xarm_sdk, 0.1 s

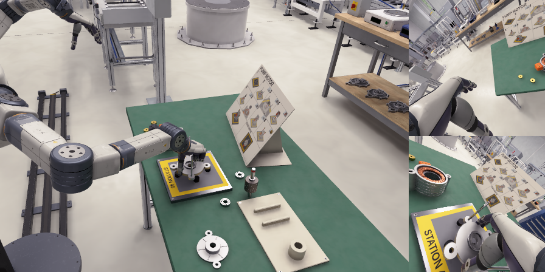R 526 -525 939, 4 1 -100, 99 12 4, 91, tips 16 -6 124, 24 100 125, 6 100 125, -10 42 56, -22 42 51. L 496 85 1226, 0 0 -100, -100 0 0, 96, tips 15 12 123, 21 -106 124, 4 -106 125, -13 -107 122, -28 -104 102. Camera -127 -1220 1714, 60 58 -56, 71 -70 4
right.set_servo_cartesian([525.9, -525.1, 938.5, 177.8, -0.2, 96.9])
right.set_gripper_position(804)
right.move_thumb(15.6, -5.7, 124.4)
right.move_index(23.7, 100.0, 125.2)
right.move_middle(6.2, 100.1, 125.2)
right.move_ring(-10.4, 42.1, 56.0)
right.move_little(-22.0, 42.1, 50.7)
left.set_servo_cartesian([495.5, 85.4, 1225.7, 180.0, 0.0, -89.9])
left.set_gripper_position(850)
left.move_thumb(15.1, 12.0, 123.1)
left.move_index(21.1, -105.7, 124.2)
left.move_middle(4.0, -106.2, 125.3)
left.move_ring(-12.5, -106.9, 121.5)
left.move_little(-28.1, -104.4, 102.2)

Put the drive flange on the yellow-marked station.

right.set_servo_cartesian([546.6, -514.1, 940.6, 177.3, 0.1, 105.9])
right.set_gripper_position(671)
right.move_thumb(16.9, 32.1, 124.3)
right.move_index(22.7, 80.1, 127.3)
right.move_middle(5.7, 80.2, 124.3)
right.move_ring(-10.6, 42.3, 55.9)
right.move_little(-21.6, 42.1, 50.6)
left.set_servo_cartesian([495.6, 85.3, 1225.6, 180.0, 0.0, -89.9])
